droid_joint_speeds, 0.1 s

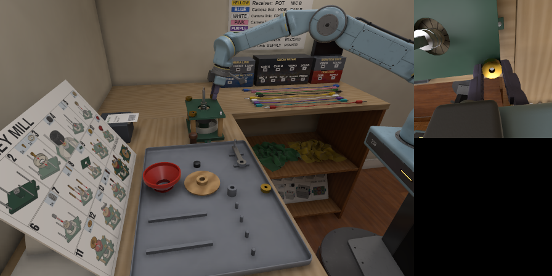R joints 17 62 0 50 -9 67 -57, 761 -191 119, 22 7 -97, 29 -96 0, 25. Torso joints 581. Camera 710 713 451, 8 -86 -50, -100 -9 0

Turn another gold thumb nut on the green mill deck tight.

[-0.34, 0.03, -0.61, -0.02, 0.20, -0.10, 1.81, 0.68, 0.000]
